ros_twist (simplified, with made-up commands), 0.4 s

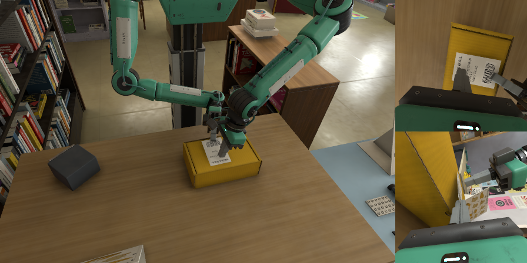R 482 -28 94, 94 -31 -14, 13 -4 99, 0. L 574 -25 113, 0 -22 -97, -100 -4 1, 0. Base. Camera 1120 -268 750, -71 20 -67, 25 97 3

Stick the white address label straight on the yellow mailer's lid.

right_twist: {linear: {x: -0.003, y: 0.000, z: 0.000}, angular: {x: 0.00, y: 0.00, z: 0.00}}
right_gripper: {position: 0.015}
left_twist: {linear: {x: -0.002, y: -0.010, z: -0.062}, angular: {x: 0.02, y: 0.00, z: 0.00}}
left_gripper: {position: 0.000}
cmd_vel: {linear: {x: 0.000, y: 0.000}, angular: {z: 0.000}}
